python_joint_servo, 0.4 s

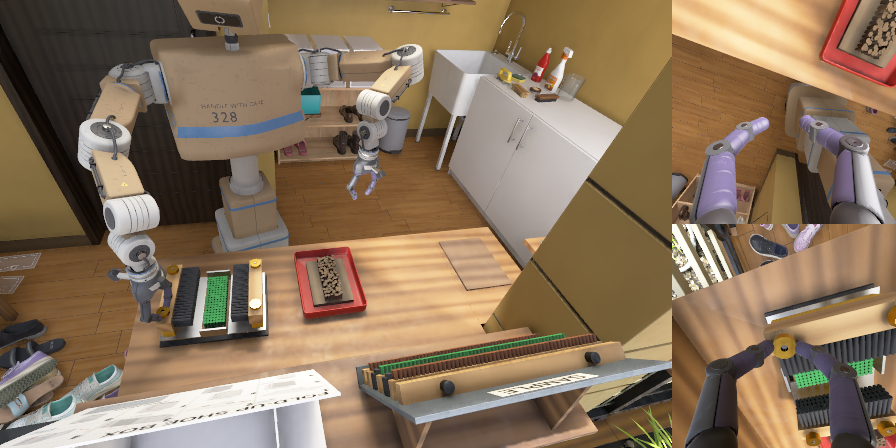R joints 90 20 -113 39 -74 18 -35, 509 -350 920, 0 0 -100, -83 56 0, 22, tips 0 -19 145, 0 20 146. L joints 113 44 -120 118 -70 7 -101, 343 303 986, 0 0 -100, 13 -99 0, 35, tips 0 27 146, 0 -25 146. Torso joints 569. Base. Camera 1104 -236 1689, -63 38 -68, 44 89 8
right.servo_j([1.568, 0.358, -1.981, 0.680, -1.291, 0.309, -0.603])
right.gripper.move(0.022)
right.move_thumb(0.000, -0.019, 0.145)
right.move_index(0.000, 0.020, 0.146)
left.servo_j([1.968, 0.770, -2.091, 2.066, -1.229, 0.131, -1.763])
left.gripper.move(0.035)
left.move_thumb(0.000, 0.027, 0.146)
left.move_index(0.000, -0.025, 0.146)
torso.move(0.569)
base.move(0.000, 0.000, 0.000)

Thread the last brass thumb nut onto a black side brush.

right.servo_j([1.559, 0.336, -1.975, 0.626, -1.305, 0.318, 0.339])
right.gripper.move(0.008)
right.move_thumb(0.000, -0.007, 0.140)
right.move_index(0.000, 0.001, 0.139)
left.servo_j([1.970, 0.769, -2.090, 2.065, -1.230, 0.134, -1.763])
left.gripper.move(0.036)
left.move_thumb(0.000, 0.026, 0.146)
left.move_index(0.000, -0.026, 0.146)
